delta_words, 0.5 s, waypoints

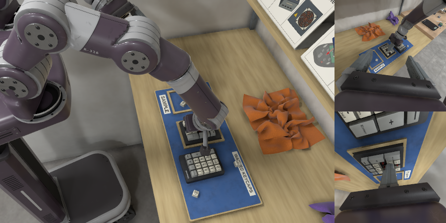R 92 770 531, -10 89 45, -97 0 -22, 0. L -76 516 656, 71 53 -46, -54 -1 -84, 94. Base. Camera 1678, 0 79 61, 100 0 0

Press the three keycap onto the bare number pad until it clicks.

R up 3 near 1 cw 1 L right 0 B500500500
